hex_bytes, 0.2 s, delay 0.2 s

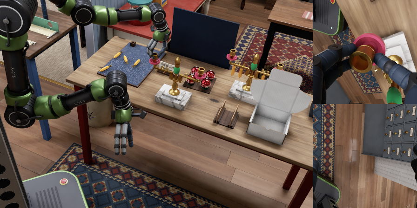R -59 935 825, 10 77 -63, -20 -60 -77, 126, tips 0 -75 146, 12 74 147, -12 74 147. L 46 976 1487, -23 96 -17, 81 28 52, 23, tips 0 21 145, 12 -20 146, -12 -20 147. Base. Camera 1221, 3 66 75, 100 -5 0

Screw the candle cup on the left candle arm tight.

8008008008008008000008008008008008008008008008008177FA7FC7F866A2E4C038008298038007D58038007D9803800800800
